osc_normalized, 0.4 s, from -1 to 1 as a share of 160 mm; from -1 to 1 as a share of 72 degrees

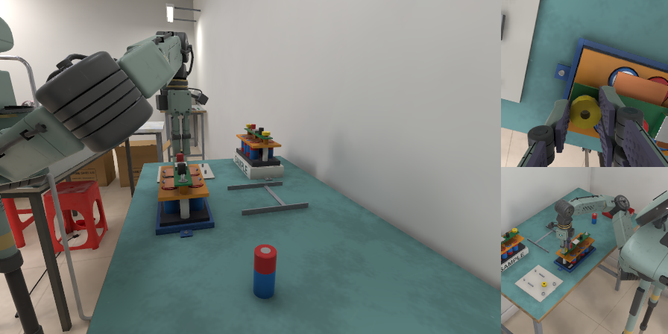R 564 92 132, 0 0 -100, 28 -96 0, 25. Camera 550 -599 284, 29 91 -29, 96 -29 2

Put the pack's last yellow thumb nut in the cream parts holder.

[0.001, 0.002, 0.013, 0.005, -0.003, 0.359, 0.66]
